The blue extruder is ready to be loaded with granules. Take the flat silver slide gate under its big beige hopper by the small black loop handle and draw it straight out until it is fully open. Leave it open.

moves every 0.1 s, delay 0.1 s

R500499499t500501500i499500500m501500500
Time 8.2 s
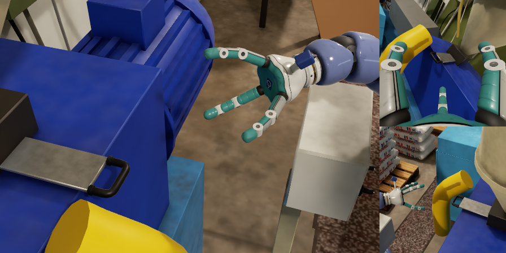C542 R514615394411507455455489589142t500418647i571541647m429541647e624654410

R498501496501501498500t500512500i490494500m510494500
R495501492503502495500
R489502486505504491500t500510499i491495499m509495499
R483503480508505487500t500507499i491495499m509495499
R477504476509507483500t500506500i490495500m510495500
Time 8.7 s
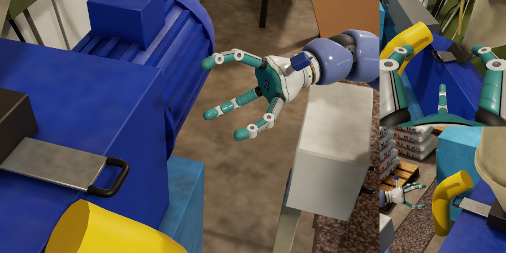C542 R512616392410513457456489589121t500431647i559534647m441534647e622653409

R473504474509509482500t500505500i490494500m510494500
R471505474509510481500t500506500i489494500m511494500
R470507473510510481500t500507500i490494500m510494500
R469510475510511481500t500508500i490494500m510494500
R469511476510512481500t500509500i490494500m510494500
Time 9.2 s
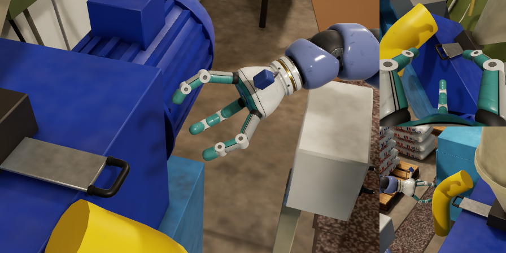C542 R501620383413539470463487592090t500442646i544525647m456525647e611641400

R468514478510513481500t500509500i495497500m505497500
R468516480511513482500t500509500i496497500m504497500
R469517483511513482500t500511500i497498500m503498500
R469521486512514482500t500503500i495497499m505497499
R472519490511513484500t500510498i484491496m516491496
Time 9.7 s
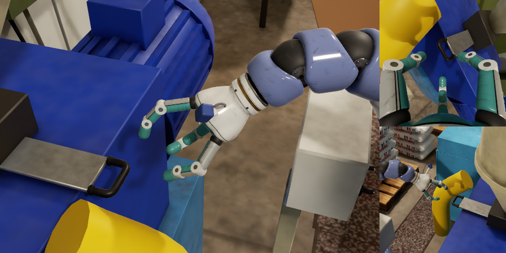C542 R488627376422562490474482595067t500457647i535520647m465520647e597626385

R476519493510512486500t500504499i496498499m504498499
R482515497508510489500t500513498i488493497m512493497
R488511498507507492500t500499501i508505502m492504502
R494509500505505495500
hold
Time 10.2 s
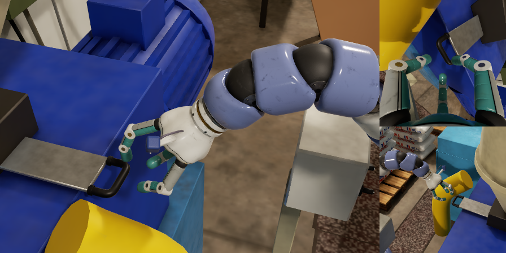C542 R480634375433574509484474595055t500463646i530517646m470517646e585613370

R500501499i504502501
Rm499501500
hold
hold
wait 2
R502499499
